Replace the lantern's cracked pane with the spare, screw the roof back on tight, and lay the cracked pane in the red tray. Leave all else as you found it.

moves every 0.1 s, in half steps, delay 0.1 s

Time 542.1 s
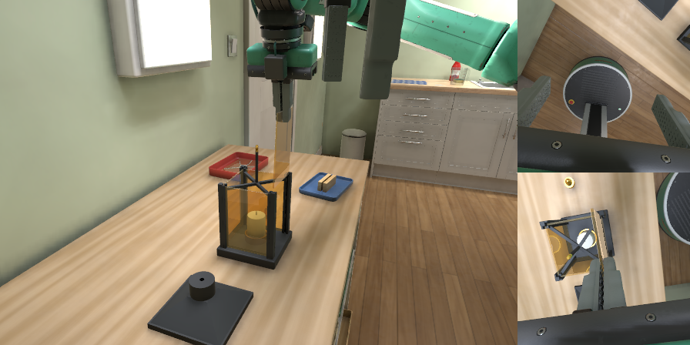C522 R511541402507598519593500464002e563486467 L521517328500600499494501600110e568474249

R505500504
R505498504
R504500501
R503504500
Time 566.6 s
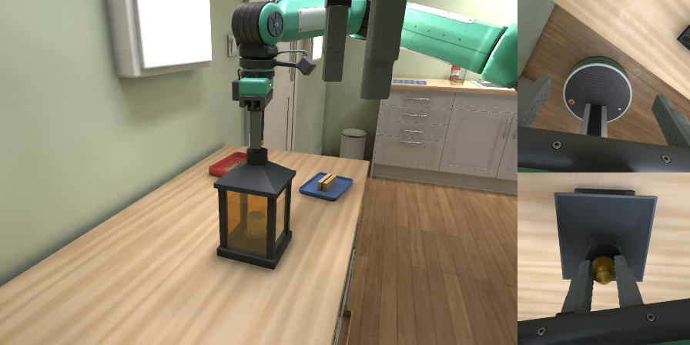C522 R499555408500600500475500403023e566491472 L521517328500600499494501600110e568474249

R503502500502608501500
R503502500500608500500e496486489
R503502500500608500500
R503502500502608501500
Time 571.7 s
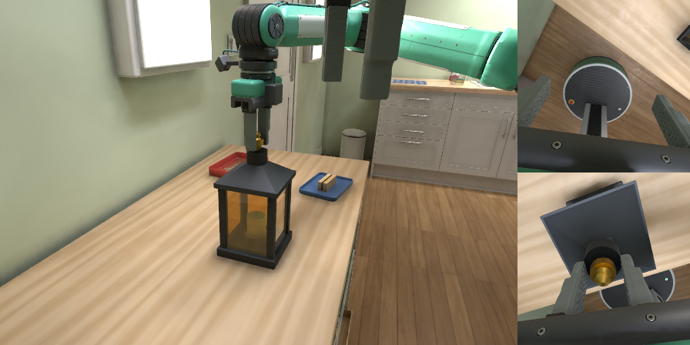C522 R499555408500600500542500591036e565500474 L521517328500600499493501600110e568474249

R501500498501398498500
R504498498500418500500
R504498498500440500500
R503498500500468500500
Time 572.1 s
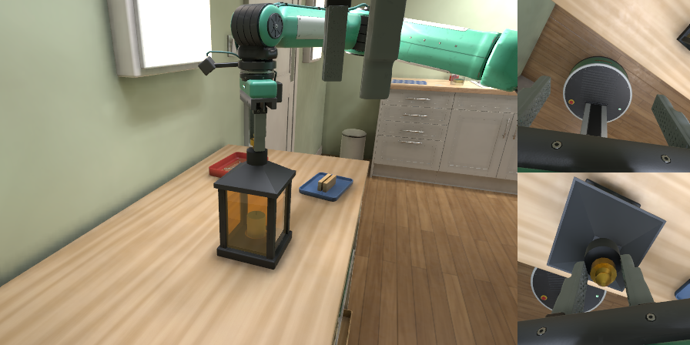C522 R499555408500600501472500596036e564501474 L521517328500600499494501600110e568474249

hold
hold
R503496497500502500482
hold
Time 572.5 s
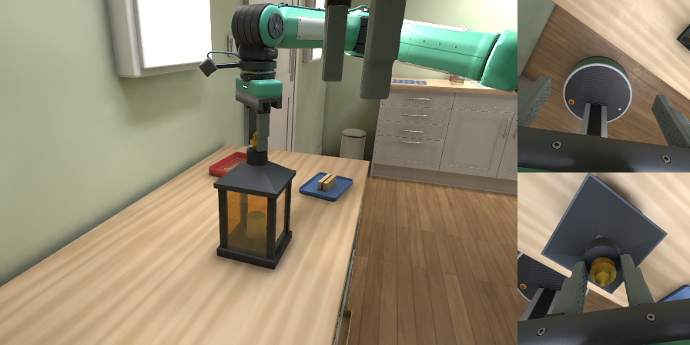C522 R499555408500600500459500591036e564502474 L521517328500600499494501600110e568474249

R503496497500500500500
hold
hold
R503498500500514500500
R503498500500534500490e498494496
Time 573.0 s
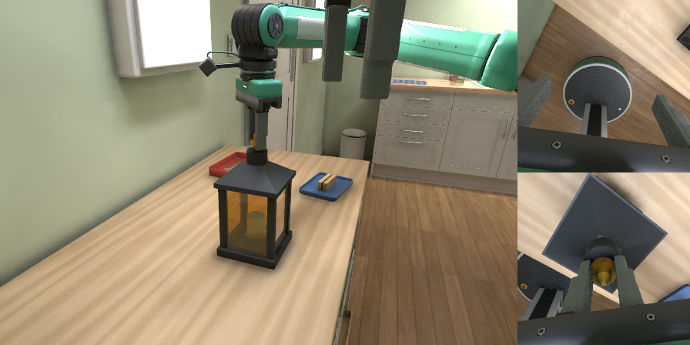C522 R499555408500600500459500591024e564502474 L521517328500600499494501600110e568474249

R503498500500562500500
R501498498502588501500
R501498498502602501500e497494495
R501498498502606501500
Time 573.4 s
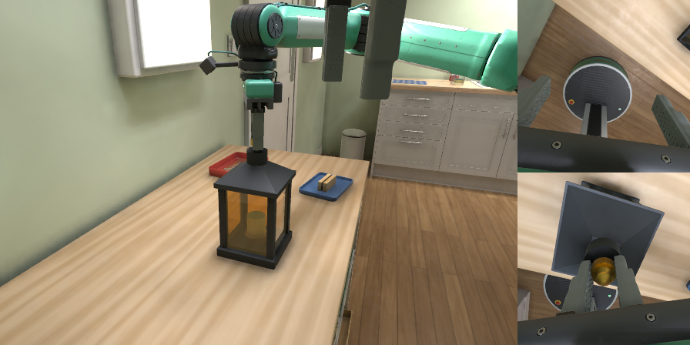C522 R499555408500600500500500600024e564501474 L521517328500600499493501600110e568474249

R503498500502608501500e498486493
R503498500502608501500
R503498500502608501500
R503498500502606501500e497492495
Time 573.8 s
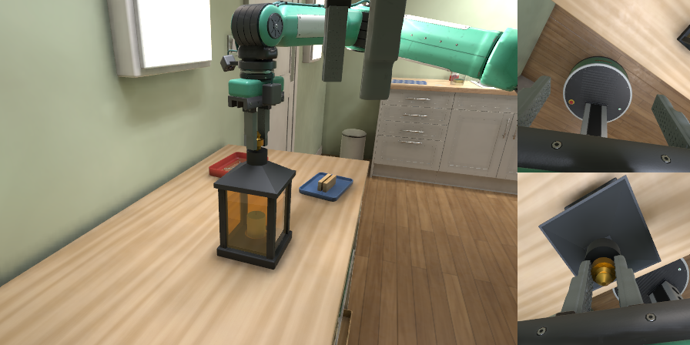C522 R499555408500600500570500571023e565499474 L521517328500600499493501600110e568474249

R503498500502606501500
R503498500502608501500e497488492
R503498500502608501500
R503498500502608501500
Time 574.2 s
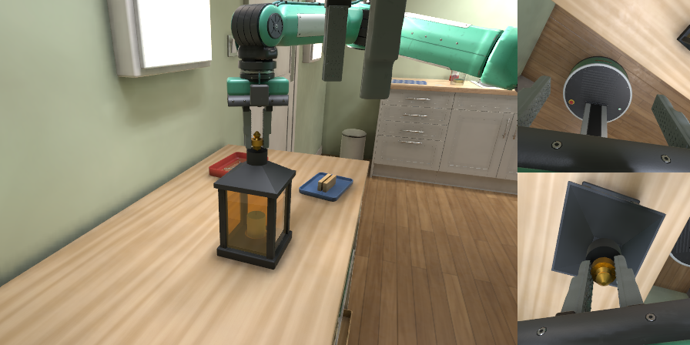C522 R499555408500600500600500501023e565497474 L521517328500600499494501600110e568474249

R503498500502606501500e497488492
R503498500502606501500
R503498500502608501500
R503498500502608501500e497490492
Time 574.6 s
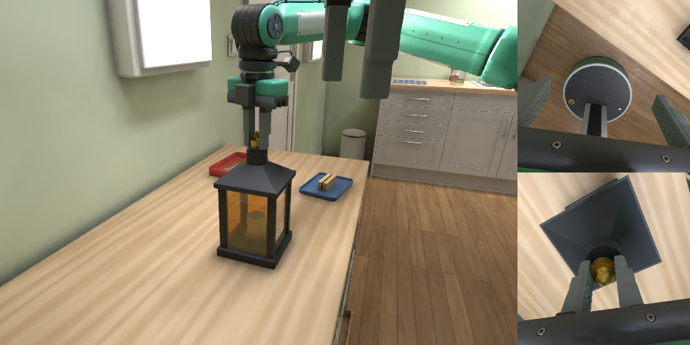C522 R499555408500600500572500431023e565495473 L521517328500600499494501600110e568474249

R503498500502608501500
R503498500502606501500e496484489
R503498500502606501500
R504498498502608501500
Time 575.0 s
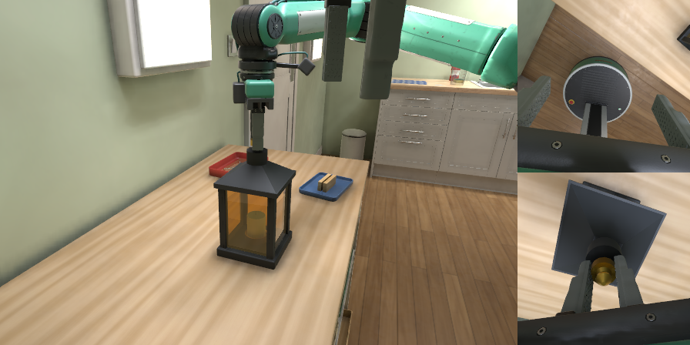C522 R499555408500600500502500400023e566492473 L521517328500600499494501600110e568474249

R504498498500608500500e495486488
R504498498500606500500
R504498498500606500500
R504498498500608500500e496488489
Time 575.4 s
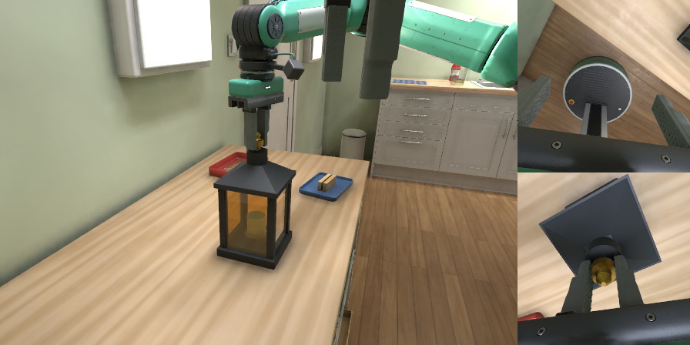C522 R499555408500600500438500421023e566489472 L521517328500600499494501600110e568474249

R504498498500608500500
R504498498500608500500
R503498497500594500500e495486488
R503498497500572500500
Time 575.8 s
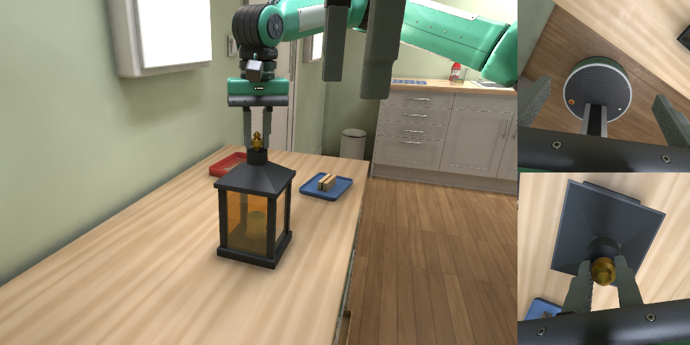C522 R499555408500600500401500488023e567487471 L521517328500600499493501600110e568474249

R501498498500544500500
hold
R501498498500504500500
hold
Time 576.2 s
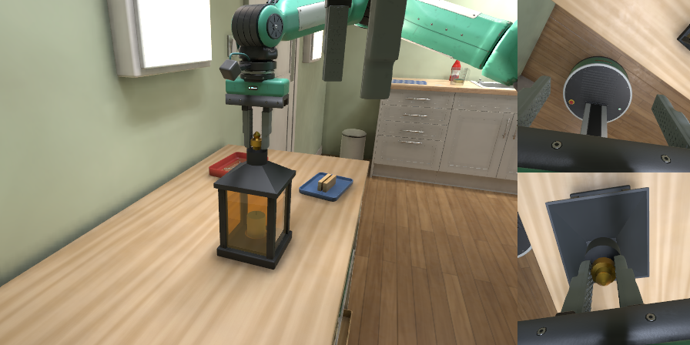C522 R499555408500600500405500532023e567485470 L521517328500600499494501600110e568474249

R501498498500500500513
hold
hold
R504496498
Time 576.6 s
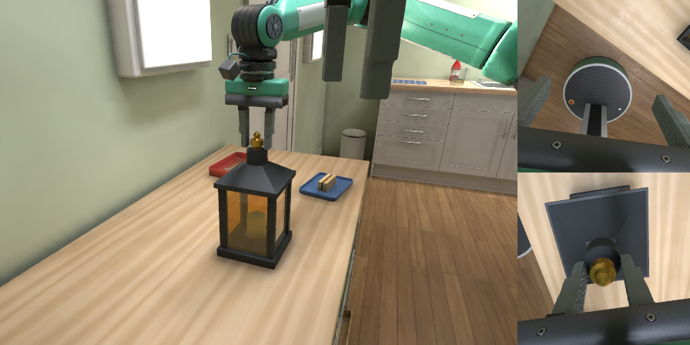C522 R499556408500600500406500533036e567485470 L521517328500600499493501600110e568474249

hold
R504496498502486501500
R503498500502466501500
R501498498500438500500
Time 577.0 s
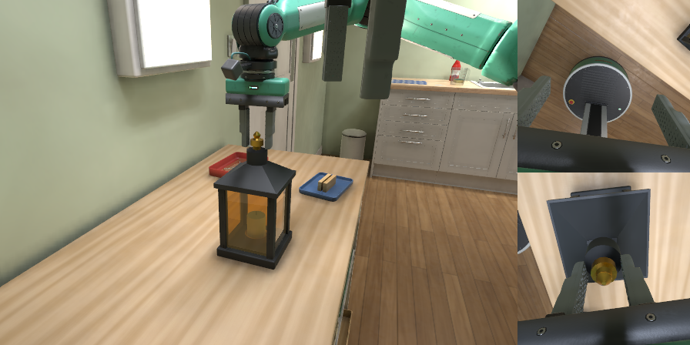C522 R499555408500600500403500526036e567485470 L521517328500600499494501600110e568474249

R501500498498412499500e493516499
R503498500501398498500
R503498500501394498500e494516500
R504498498500394500500
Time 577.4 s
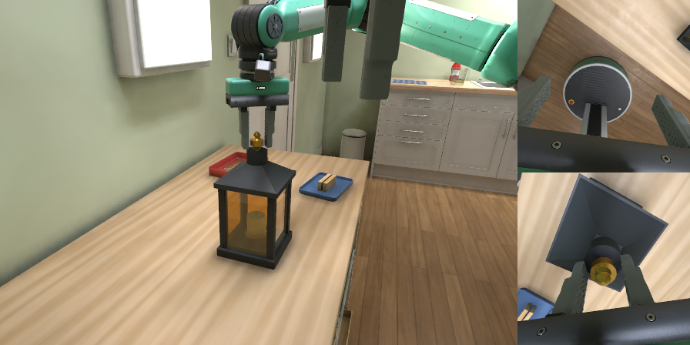C522 R499555408500600501407500463036e566488471 L521517328500600499493501600110e568474249

R504498498500394500500e494514500
R504498498500392500500
R501498498500392500500e493512496
R501498498500394500500
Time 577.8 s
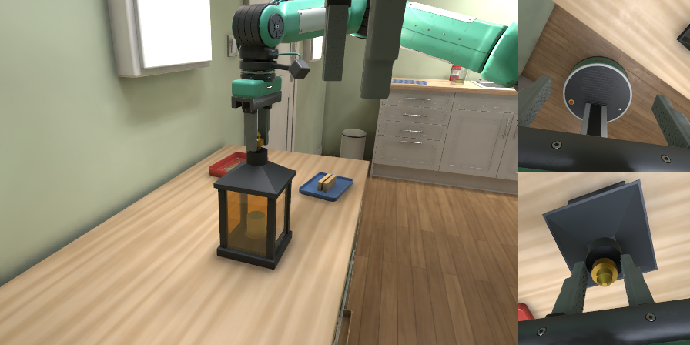C522 R499555408500600500460500408036e566491472 L521517328500600499494501600110e568474249

R501498498500394500500
R503498500501392498500e493514496
R503498500501392498500
R503496497500394500500e494510498
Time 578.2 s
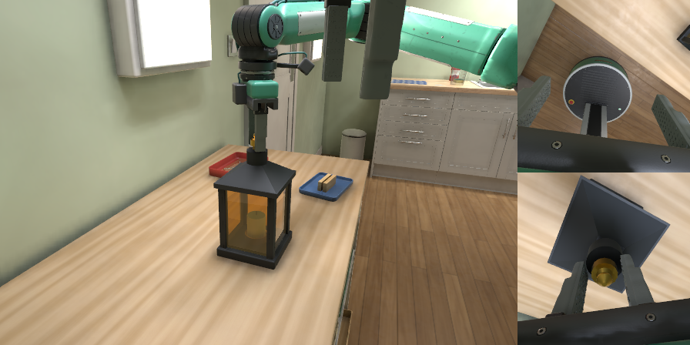C522 R499555408500600501536500407036e566494473 L521517328500600499493501600110e568474249

R503498497500394500500
R503498500500392500500e494512498
R503498500500392500500
R501498498500394500500e494508495
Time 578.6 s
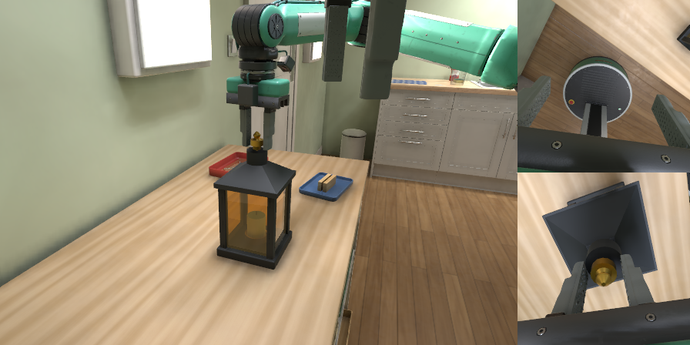C522 R499555408500600500587500451036e565496474 L521517328500600499494501600110e568474249

R503498497501394498500
R503498497500392500500
R504498498500392500500e494512498
R503498500500394500500
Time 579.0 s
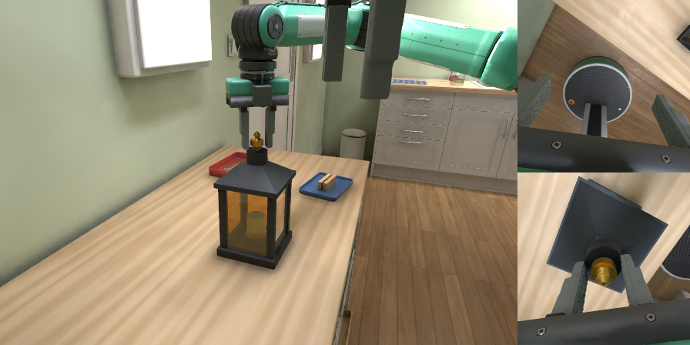C522 R499555408500600500593500536036e565498474 L521517328500600499494501600110e568474249

R504498498500394500500e494506495
R503500497500394500500
R501496498500392500500
R501498498500392500500e495506496
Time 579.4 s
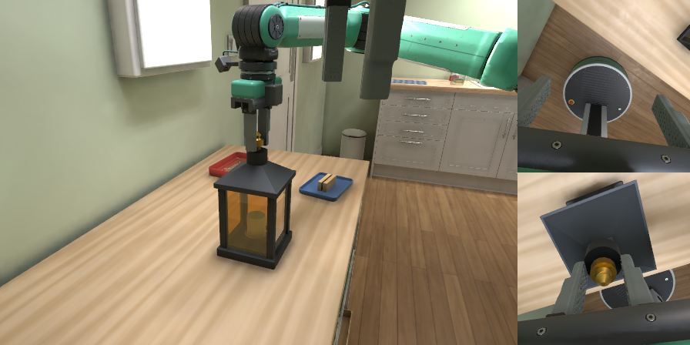C522 R499555408500600500542500591036e565500474 L521517328500600499493501600110e568474249

R503498500500394500500
R504496498500406500500
R504498498500428500500
R501498498500456500500
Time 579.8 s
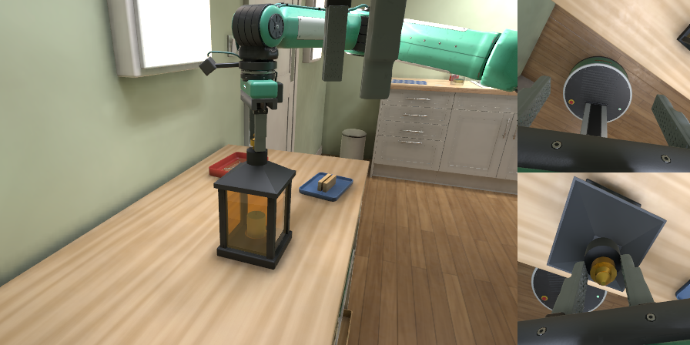C522 R499555408500600500472500596036e565501474 L521517328500600499494501600110e568474249

R501498498500480500500
hold
hold
R504498498500502500482
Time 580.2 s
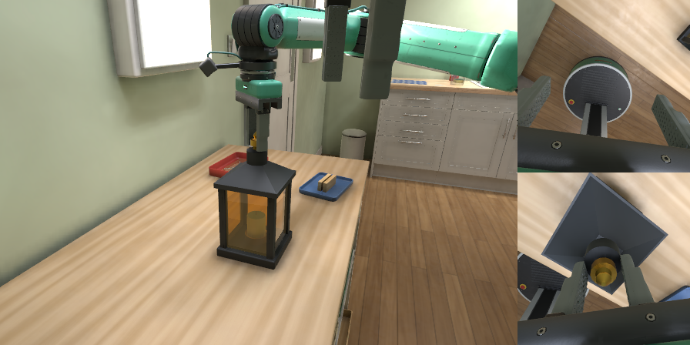C522 R499555408500600500458500591036e564502474 L521517328500600499494501600110e568474249

hold
hold
hold
R501498498500504500500
R501498498500524500490e495494493
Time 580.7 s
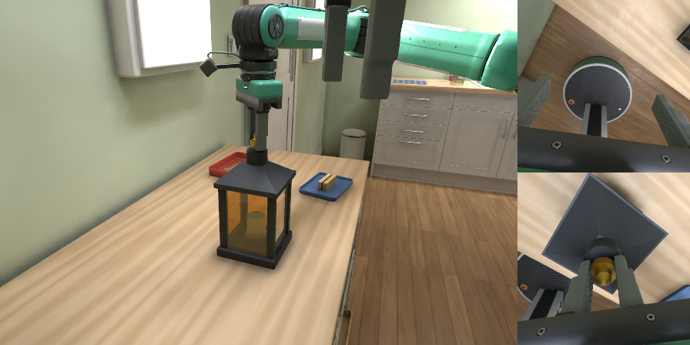C522 R499555408500600500459500591024e564502475 L521517328500600499494501600110e568474249

R501498498500548500500
R501498498500576500500
R501498498500596500500e498496496
R501498498502606501500
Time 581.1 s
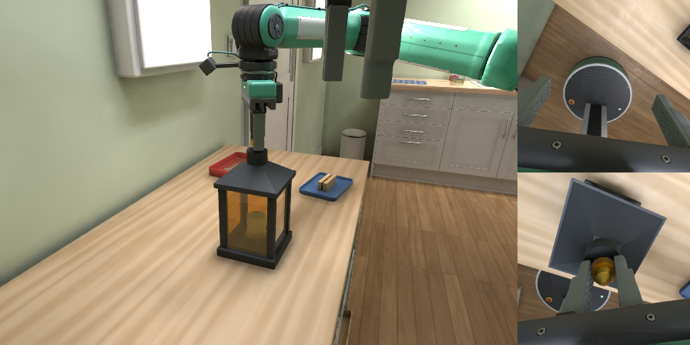C522 R499555408500600500491500600023e564501474 L521517328500600499494501600110e568474249

R501498498502608501500e497488492
R503498500502606501500
R503498500502606501500
R503498500502608501500e498492496
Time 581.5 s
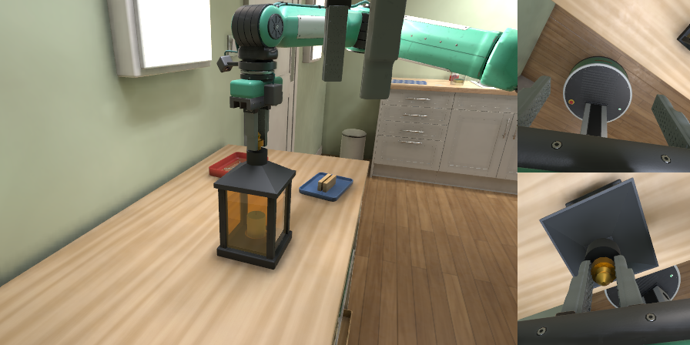C522 R499555408500600500563500578023e565499474 L521517328500600499494501600110e568474249

R503498500502608501500
R503498500502606501500e497488492
R503498500502606501500
R503498500502608501500e497490492
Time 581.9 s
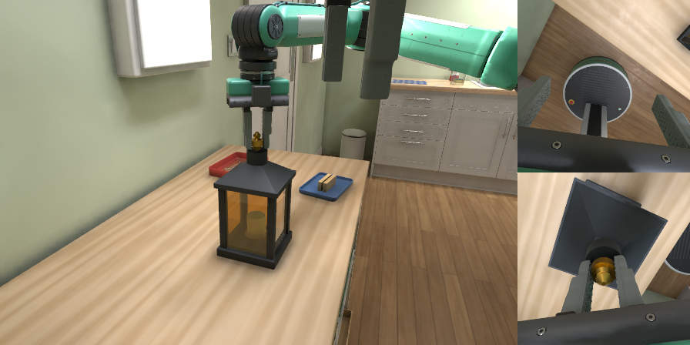C522 R499555408500600500599500511023e565498474 L521517328500600499493501600110e568474249

R503498500502608501500
R503498500502608501500e497488492
R503498500502608501500
R503498500502606501500e497488492
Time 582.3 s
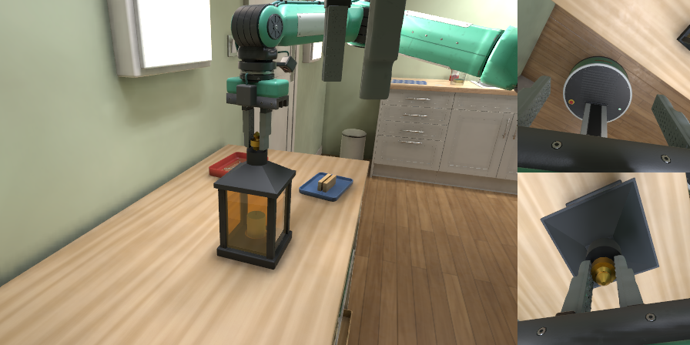C522 R499556408500600500578500438023e565495473 L521517328500600499494501600110e568474249

R503498500502606501500
R503498500502608501500e497490492
R504498498502608501500
R504498498502606501500e498486490
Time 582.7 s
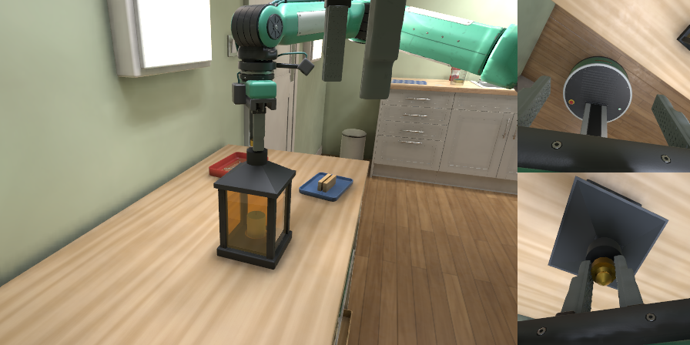C522 R499556408500600500512500401023e566493473 L521517328500600499494501600110e568474249

R504498498500606500500
R504498498500608500500e496486489
R504498498500608500500
R504498498500606500500
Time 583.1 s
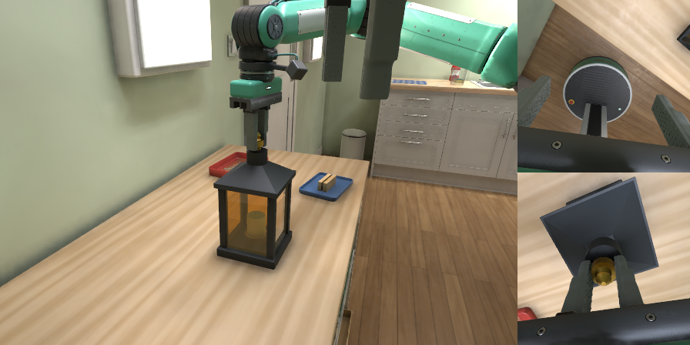C522 R499556408500600500438500421023e566490472 L521517328500600499493501600110e568474249

R504498498500606500500e496486489
R504498498500608500500
R503498497502602501500
R503498497500584500500e495488488
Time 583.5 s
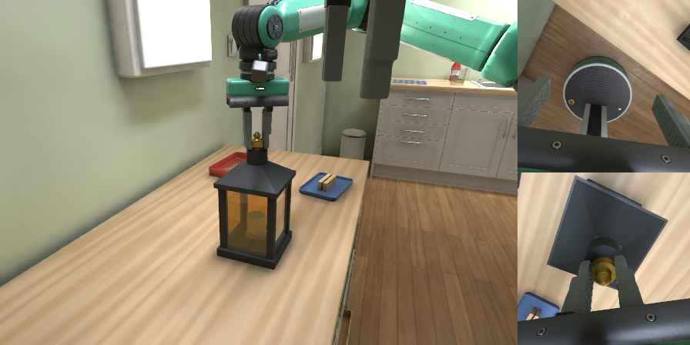C522 R499556408500600500403500478023e567487471 L521517328500600499494501600110e568474249

R503498497500560500500
R503498497500532500500
hold
hold
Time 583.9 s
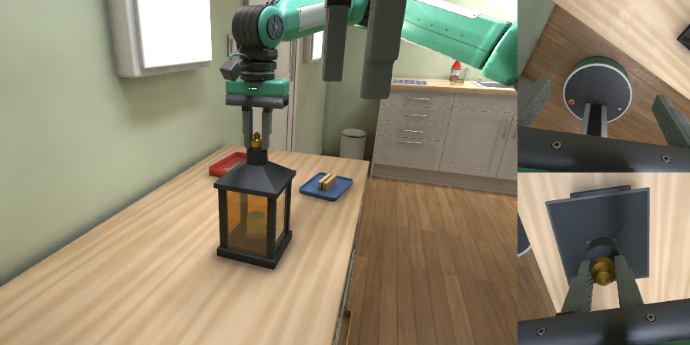C522 R499556408500600500405500533023e567485470 L521517328500600499494501600110e568474249

R503498497500500500513
hold
hold
hold
